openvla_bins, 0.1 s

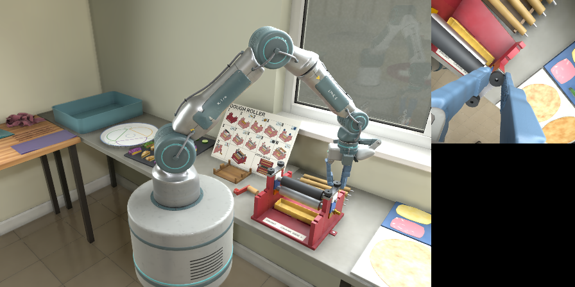R 446 144 1203, 1 90 43, 98 8 -18, 25. Base. Camera 838, 0 -90 -43

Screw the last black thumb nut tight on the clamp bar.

127 129 126 128 168 147 42 128 128 128
